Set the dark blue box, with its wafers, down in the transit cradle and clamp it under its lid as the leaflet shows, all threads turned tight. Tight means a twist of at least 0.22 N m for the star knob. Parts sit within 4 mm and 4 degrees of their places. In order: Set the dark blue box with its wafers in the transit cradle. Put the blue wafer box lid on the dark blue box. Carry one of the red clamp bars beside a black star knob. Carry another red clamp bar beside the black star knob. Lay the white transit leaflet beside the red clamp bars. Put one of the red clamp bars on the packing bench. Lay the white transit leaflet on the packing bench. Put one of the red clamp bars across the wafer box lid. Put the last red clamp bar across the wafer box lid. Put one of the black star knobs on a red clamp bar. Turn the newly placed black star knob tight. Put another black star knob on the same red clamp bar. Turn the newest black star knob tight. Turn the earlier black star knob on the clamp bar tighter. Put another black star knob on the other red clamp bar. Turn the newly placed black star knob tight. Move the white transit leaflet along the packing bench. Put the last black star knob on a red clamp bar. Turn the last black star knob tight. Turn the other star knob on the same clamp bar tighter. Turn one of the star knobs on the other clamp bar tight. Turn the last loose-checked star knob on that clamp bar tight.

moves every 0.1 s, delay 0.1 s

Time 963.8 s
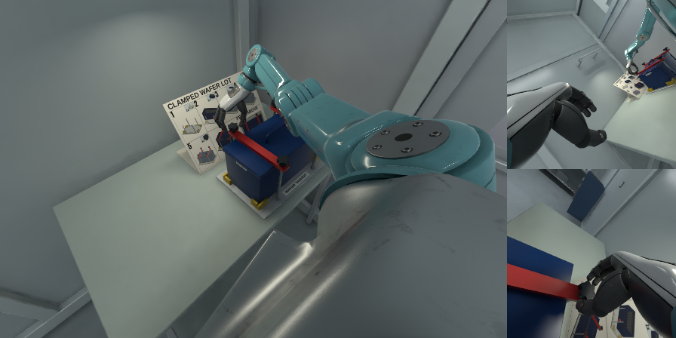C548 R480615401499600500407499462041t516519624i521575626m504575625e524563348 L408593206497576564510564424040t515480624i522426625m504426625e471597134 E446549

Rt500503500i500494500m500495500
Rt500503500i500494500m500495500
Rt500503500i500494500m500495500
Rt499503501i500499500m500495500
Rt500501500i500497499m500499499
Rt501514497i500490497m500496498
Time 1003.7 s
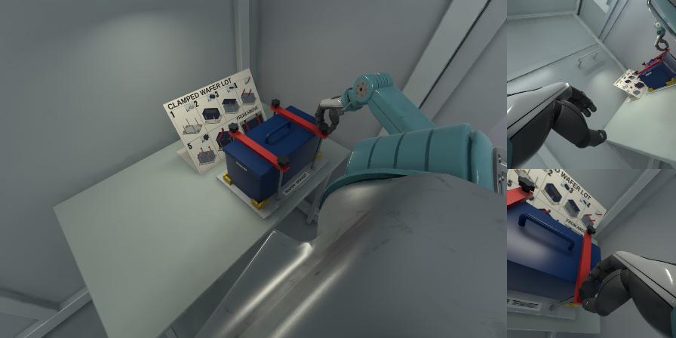C548 R559616400500600500467500594025t505526623i522565625m504567626e591577310 L408594206497576564510564424040t515480624i522426625m504426625e471597134 E446549

Rt517529490m500488495
Rt518529490i498485495
R502499501500503500500t519529490
R502499500500514500500
R501499500499524500500t520530490
R501499501500519500500
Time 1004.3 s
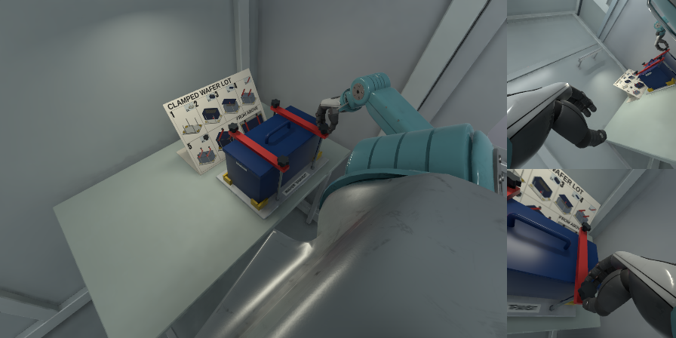C548 R559616400500600500474500597024t506527623i523565625m504566625e590578310 L408593206497576564510564424040t515480624i522426625m504426625e471597134 E446549

R501499500500509500500t523529489i497483494
hold
Rt525530489
R500499500500504500500
R500499500500515500500
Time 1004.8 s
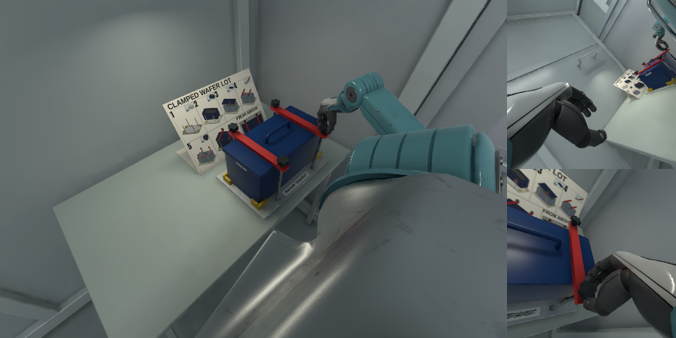C548 R559616401499600500489500599023t505527623i524565625m504566625e589579310 L408593206497577564510564424040t515480624i522426625m504426625e471597134 E446549

R500499500500524499500
R500499500500520499500i496482493m500489496
hold
hold
R500499499499503500500
